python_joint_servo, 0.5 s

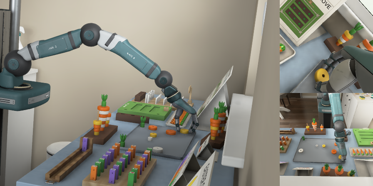R joints -10 57 65 21 0, 787 137 21, 0 0 -100, 99 16 0, 33, tips 15 22 124, 24 69 126, 6 70 125. Torso joints 487. Base. Camera 1016 -1806 515, -22 96 -18, 97 24 10
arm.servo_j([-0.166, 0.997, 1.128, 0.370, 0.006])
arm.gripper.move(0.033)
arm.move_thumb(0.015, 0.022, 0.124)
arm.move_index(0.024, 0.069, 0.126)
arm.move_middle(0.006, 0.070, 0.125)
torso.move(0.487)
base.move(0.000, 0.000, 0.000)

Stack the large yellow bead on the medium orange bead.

arm.gripper.move(0.016)
arm.move_thumb(0.016, 0.036, 0.121)
arm.move_index(0.023, 0.061, 0.123)
arm.move_middle(0.006, 0.064, 0.123)
